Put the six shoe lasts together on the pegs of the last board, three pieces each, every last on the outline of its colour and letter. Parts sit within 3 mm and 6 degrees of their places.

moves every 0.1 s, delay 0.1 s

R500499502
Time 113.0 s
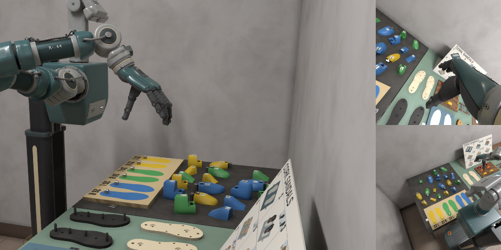C512 R473547492501600500597499477096t515488623i521606624m504606625r487607622l472604602e372517470

hold
Ri501500500r500489501l500498501
Ri502500500m501500500r500458494l502476507
Ri502500500m502500500r502437467l506446496
Rm502500500r503450448l507439468
Rr502477457l505462455
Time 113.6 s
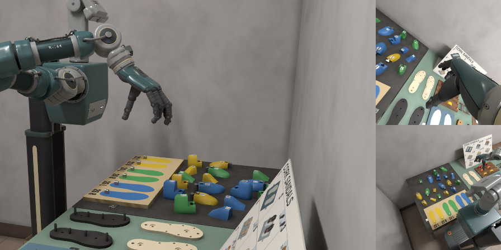C512 R473547492501600500597499477096t515488623i523605624m505606625r488562613l474577609e372517470

Rl501489465
Rl500500486
Rr500500498l501500497
R500497501r500500498l501500498
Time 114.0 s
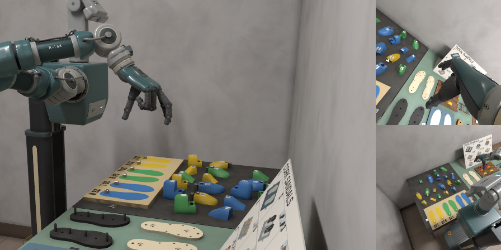C512 R473547492501600500597499477096t515488623i523606624m506606625r490539571l478538563e372517470

R500492501r500500498e499495500
R500485502r500500498l500500498e499487500
R500479502r500500498e500481500
R500474502l500500499e500478500
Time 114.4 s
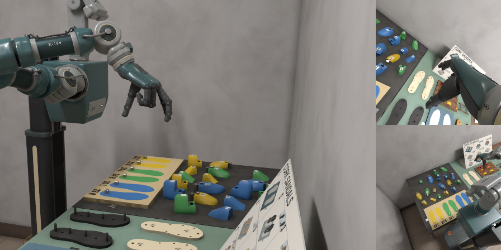C512 R472544492501600500597499477096t515488623i523606624m506606625r490539568l479538561e372514471

R500473502r500501499l500501499e500478500
R500476502r500501499e500479500
R500478502e500481499
R500477501e500480499
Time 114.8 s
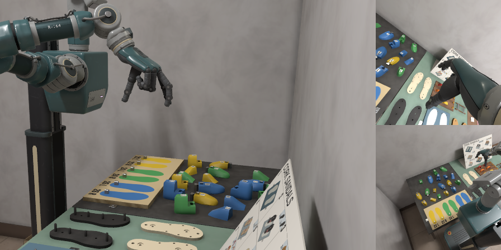C512 R472534492501600500597499477096t515488623i523606624m506606625r490540567l479539560e372505471

R500475502e500478500
R501476502e500479500
R500479502e500482500
R500481501e499484499
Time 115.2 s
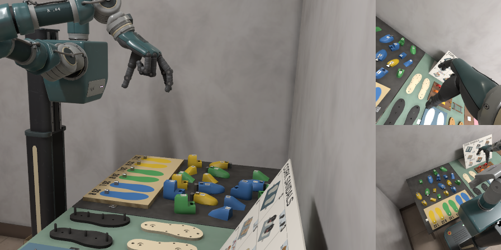C512 R472525492501600500597499477096t515488623i523606624m506606625r490540566l479539560e372495471

R500478501e499482499
R500477502e500480499
R500479502e499480499
R500485502e499483499
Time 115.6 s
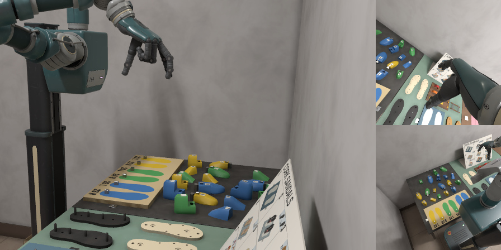C512 R472516492501600500597499477096t515488623i523606624m506606625r490540566l479539560e372487471

R500491502
R500497502
hold
hold
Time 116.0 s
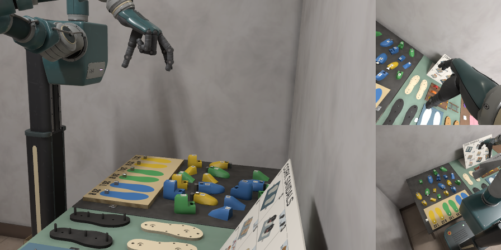C512 R472513492501600500597499477096t515488623i523606624m506606625r490540566l479539560e372482470

hold
B500500501
B500500506
B499500514
B498500524
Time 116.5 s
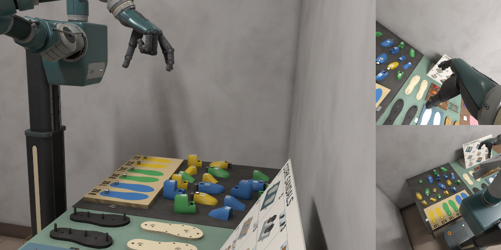C512 R473513493501600500598499478096t515488623i523606624m506606625r490540566l479539560e373482470

B497500533
B497501541
B497501549
B496501557
